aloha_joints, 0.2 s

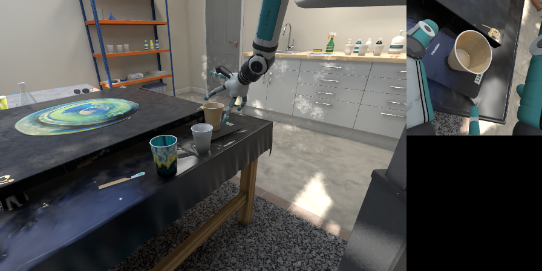R joints 90 75 80 126 30 -51, 167 -723 187, 41 -64 -65, -89 -43 -15, 151, tips 0 -84 147, 113 -37 129, 49 67 147, -49 67 147, -112 -36 130. Torso joints 890. Camera 271 168 433, -1 -90 -43, -100 2 -3
[1.564, 1.303, 1.389, 2.197, 0.530, -0.894, 0.95, 0.000, -0.084, 0.147, 0.113, -0.037, 0.129, 0.049, 0.067, 0.147, -0.049, 0.067, 0.147, -0.112, -0.036, 0.130, 0.890]

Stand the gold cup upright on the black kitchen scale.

[1.584, 1.212, 1.507, 2.199, 0.552, -0.919, 0.95, 0.000, -0.084, 0.147, 0.113, -0.036, 0.129, 0.049, 0.066, 0.147, -0.049, 0.066, 0.147, -0.114, -0.037, 0.128, 0.890]
